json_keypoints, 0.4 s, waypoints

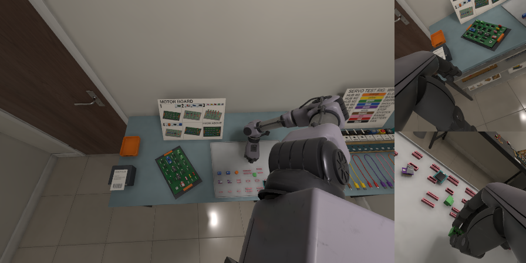R 25 -487 69, 0 -1 -100, -42 91 -1, 9, tips 15 35 124, 21 59 125, 5 58 125, -12 41 58, -27 39 53. L 346 279 370, -23 8 -97, -55 81 20, 96, tips 15 12 123, 26 -105 124, 5 -106 125, -16 -106 122, -40 -102 103. Base. Head -64 60. Camera 189 -60 936, 22 -45 -87, -90 -44 0
{"right": {"points": [25.1, -486.3, 189.3, 31.3, -499.9, 69.4, 19.2, -474.0, 69.2], "thumb": [14.9, 34.7, 123.7], "index": [21.5, 58.7, 125.0], "middle": [5.0, 58.0, 124.8], "ring": [-11.6, 41.0, 57.9], "little": [-27.4, 38.6, 53.4]}, "left": {"points": [373.9, 270.1, 485.9, 314.1, 326.6, 381.0, 377.7, 232.3, 358.1], "thumb": [15.1, 12.0, 123.1], "index": [25.9, -105.5, 124.4], "middle": [5.0, -106.2, 125.3], "ring": [-16.1, -106.3, 121.7], "little": [-39.7, -102.0, 103.2]}, "base": [0.0, 0.0, 0.000], "head": [-1.118, 1.049]}

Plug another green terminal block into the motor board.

{"right": {"points": [106.8, -429.7, 212.8, 109.2, -439.6, 92.8, 105.6, -419.9, 92.7], "thumb": [17.3, 53.7, 116.3], "index": [20.5, 47.9, 121.1], "middle": [5.0, 49.0, 120.5], "ring": [-11.5, 41.7, 56.3], "little": [-27.3, 39.3, 51.7]}, "left": {"points": [374.1, 270.2, 486.1, 314.3, 326.7, 381.2, 377.9, 232.4, 358.3], "thumb": [15.0, 12.0, 123.1]}, "base": [0.1, 0.0, 0.000]}
